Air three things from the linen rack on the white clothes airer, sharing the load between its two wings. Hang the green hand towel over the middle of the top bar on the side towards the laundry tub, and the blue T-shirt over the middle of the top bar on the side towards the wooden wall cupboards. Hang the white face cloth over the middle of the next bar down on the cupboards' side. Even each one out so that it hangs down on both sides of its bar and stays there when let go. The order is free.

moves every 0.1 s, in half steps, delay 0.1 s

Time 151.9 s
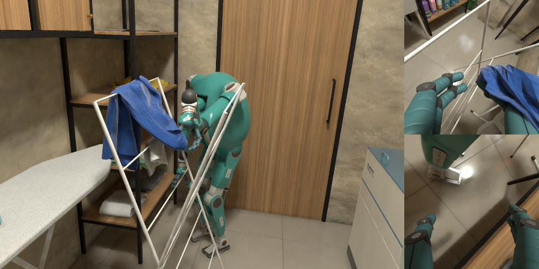C519 R467793810494592462430469436126t500425646i512574647m488574647e475666845 L487622564501576435408476470034t500527645i512473646m488479646e498628656

Lt500501500
Lt500496500
hold
Lt500497500
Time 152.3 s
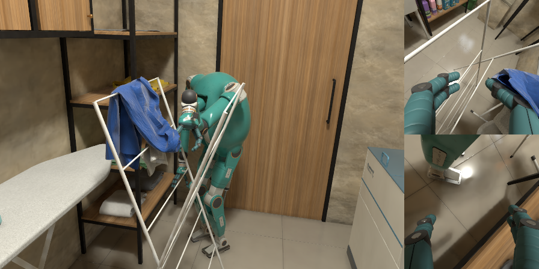C519 R467793810494592462430469436126t500425646i512574647m488574647e475666845 L487622564501576435408476470044t500532645i512471646m488471646e498628656

hold
hold
hold
hold
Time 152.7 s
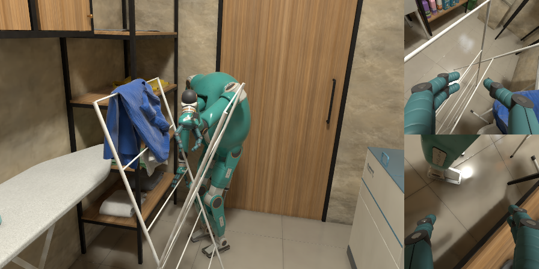C519 R467793810494592462430469436126t500425646i512574647m488574647e475666845 L487622564501576435408476470042t500530645i512471646m488471646e498628656

hold
hold
hold
hold
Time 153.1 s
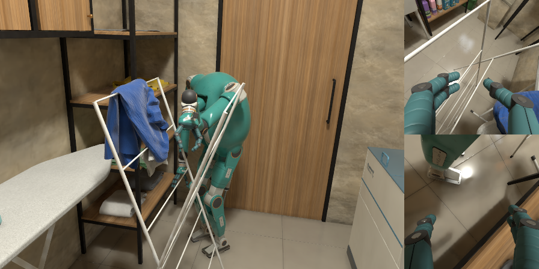C519 R467793810494592462430469436126t500425646i512574647m488574647e475666845 L487622564501576435408476470042t500530645i512471646m488471646e498628656

hold
hold
hold
hold
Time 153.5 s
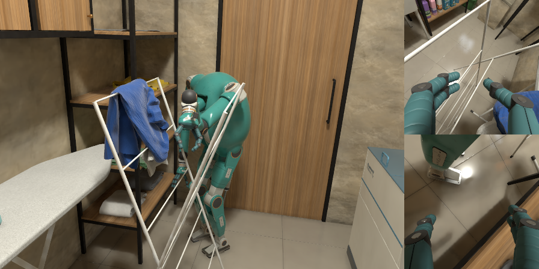C519 R467793810494592462430469436126t500425646i512574647m488574647e475666845 L487622564501576435408476470042t500530645i512471646m488471646e498628656

hold
hold
hold
hold
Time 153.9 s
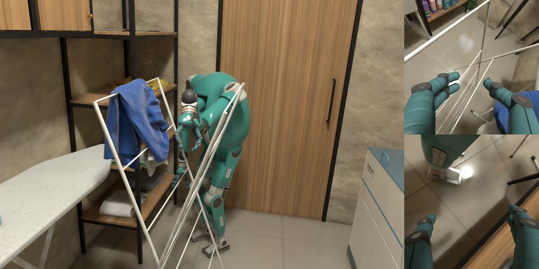C519 R467793810494592462430469436126t500425646i512574647m488574647e475666845 L487622564501576435408476470042t500530645i512471646m488471646e498628656

hold
hold
hold
hold
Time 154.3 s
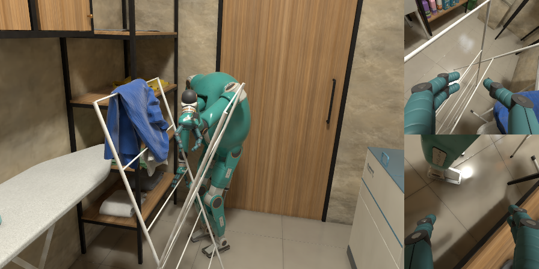C519 R467793810494592462430469436126t500425646i512574647m488574647e475666845 L487622564501576435408476470042t500530645i512471646m488471646e498628656

hold
L504490526491496497500t500506500i500495500m500495500
L510480553481492495500t500514500i500486500m500486500
L510474577476490492500e501558548
L510470590474488492500
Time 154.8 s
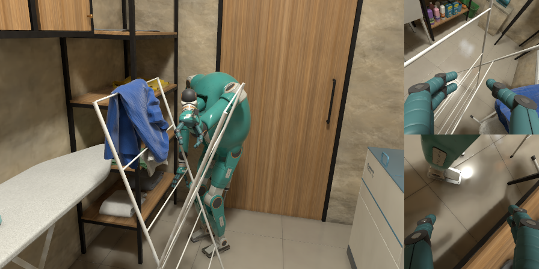C519 R467793810495592462430469436126t500425646i512574647m488574647e475666845 L489618574507568427408476469063t500540645i512461647m488461647e498636662

L505472598472488492500
L502476603470488490500
L498478606472490490500e494546588
L498478606472492492500e494540590
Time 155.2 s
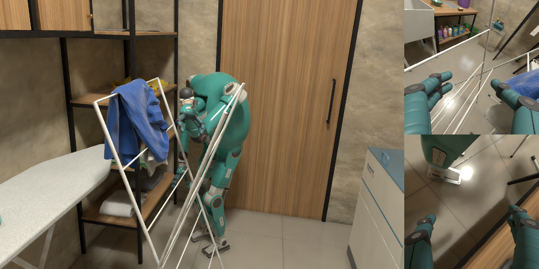C519 R467793810494592462430469436126t500425646i512574647m488574647e475666845 L490612595517550415409474467069t500544645i512457646m488457646e498647678

L498476606472492492500e506538580
L498480606474492492500e517538570
L496480606475494494500e522534565
L492482604475496494500e526532563
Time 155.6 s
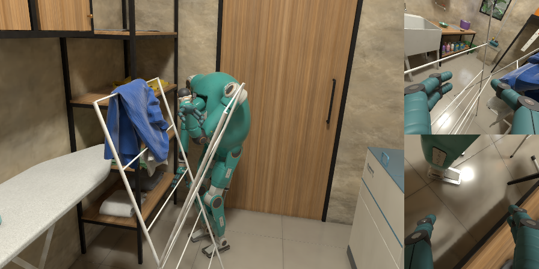C519 R467793810494592462430469436126t500425646i512574647m488574647e475666845 L490607618522532408409472468069t500544645i512457646m488457646e501655694

L488484605474498492500e527530558
L482486606476498492500e531526540
L480490604477502494500e535524531
L480492604475506494500e536524533
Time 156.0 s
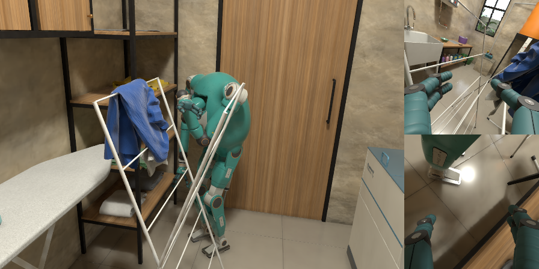C519 R467793810494592462430469436126t500425646i512574647m488574647e475666845 L487604641523513404408471474069t500544645i512457646m488457646e508661704

L478498603475512494500e542526534
L471502598477518494500e545524527
L460510583481526493500e542518508
L462514553487522494500e529514489
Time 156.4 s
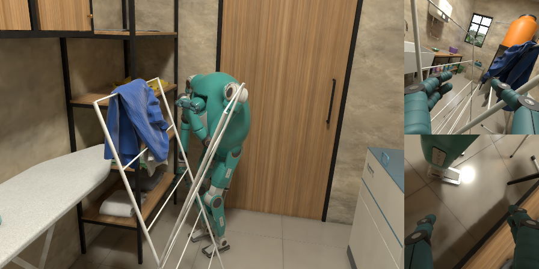C519 R467793810494592462430469436126t500425646i512574647m488574647e475666845 L481604662510496401405471492069t500544645i512457646m488457646e517666709

L479510521e512506488
hold
L498500500500502498500
hold
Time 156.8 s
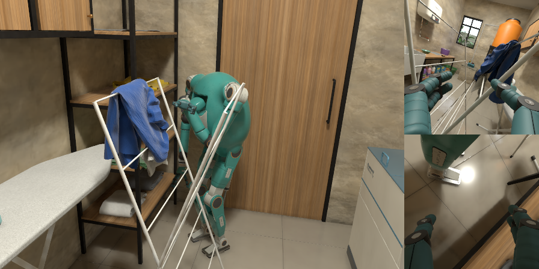C519 R467793810495592462430469436126t500425646i512574647m488574647e475666845 L478605665505494400404473497069t500544645i512457646m488457646e519667708

L500500498500500500500
R500500500 L500502498
R507508505502500498500e500506502 L498512498502500498500e498510502
R516522510e500520502 L498530498e497528505
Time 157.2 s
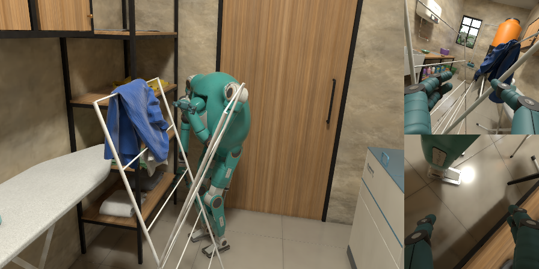C519 R468794810495592462430470436126t500425646i512574647m488574647e475666845 L478606664504494400404473497069t500544645i512457646m488457646e519668708

R518538511502500498500e498534502 L498546498502500498500e493546507
R507548503e495546495 L500550500e491556507
R498556498e496554485 L500552502500500500500e495558507
R493552497e496550488 L500548502e495554505
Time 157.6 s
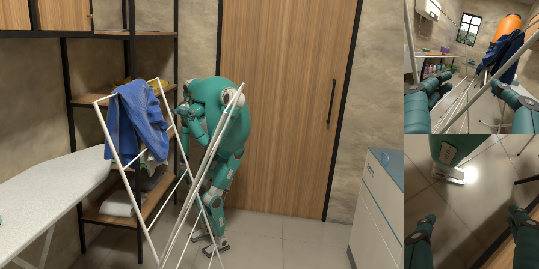C519 R471802812497593463429472435126t500425646i512574647m488574647e475673845 L477616664504495400403475497069t500544645i512457646m488457646e519676709

R495542495e496544501 L502540500e491550505
R493538497e495540507 L502536500e489548506
R493538497e497540507 L500534500e489546506
R495538497e497540507 L500534500498500502500e489544506
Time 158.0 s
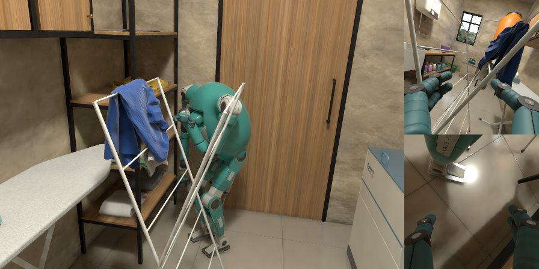C519 R470813812496593463429471435126t500425646i512574647m488574647e474685844 L478627664504495400403475497069t500544645i512457646m488457646e517690711

R493538495498500502500e497540505 L502534500e491544505
R493538497e497540505 L502534502e491544505
R493538495e496540503 L500536502e493542505
R493536495e498538502 L500534502498500500500e492542503
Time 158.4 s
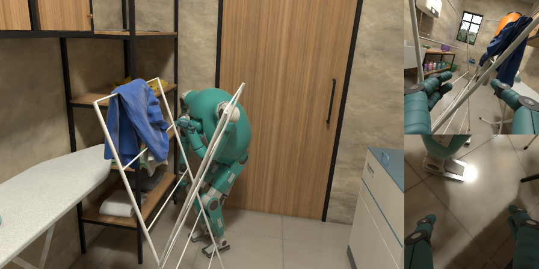C519 R469822811495592462430470435126t500425646i512574647m488574647e473694844 L478634664504495400404474497069t500544645i512457646m488457646e515700712

R491528495498500502500e500532512 L500524500e485538504
R493516497e500520512 L500512500498500502500e485522504
R496506499 L500502500
hold
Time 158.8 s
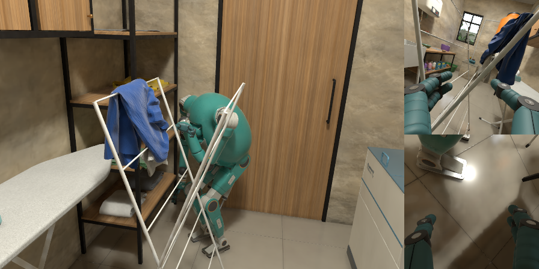C519 R467826810494592461430469436126t500425646i512574647m488574647e473698846 L478637664504494400404473498069t500544645i512457646m488457646e512705713

R502500500
hold
hold
L495502505496504501500
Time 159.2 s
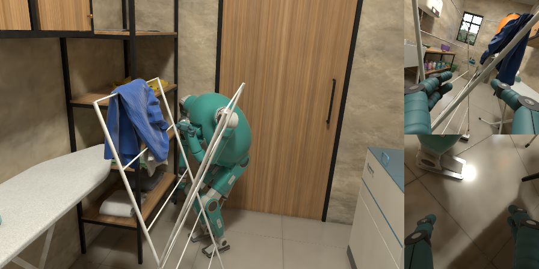C519 R467825810494592461430469436126t500425646i512574647m488574647e473698846 L478637664504494400404473498069t500544645i512457646m488457646e512705713

L485500510488510502500
L474500514482516503500
L467500519478522501500
L459500525478526499500
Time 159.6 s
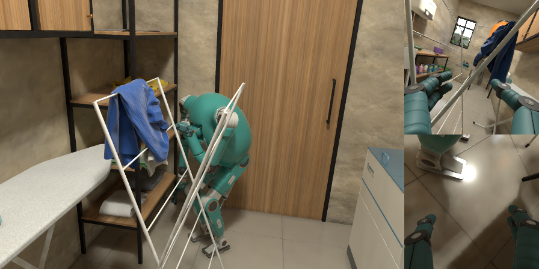C519 R467825810494592462430469436126t500425646i512574647m488574647e473698846 L474637667495484401405471509069t500544645i512457646m488457646e516706709

L454500529480528499500
L448498532479530497500
L445498535481532497500
L441498540485534496500
